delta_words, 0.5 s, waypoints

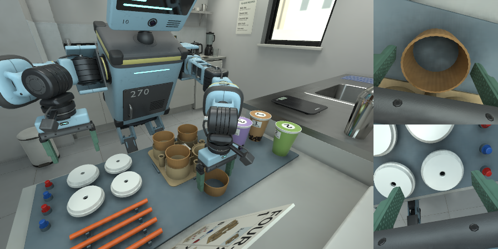R -320 307 391, 0 100 0, -84 0 -54, 94. L 92 401 380, 0 100 1, -84 1 -54, 104. Base. Camera 446, 0 48 88, 100 -1 0

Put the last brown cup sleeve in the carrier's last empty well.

R right 1 L down 1 tipaway 0 close 26 B500500500
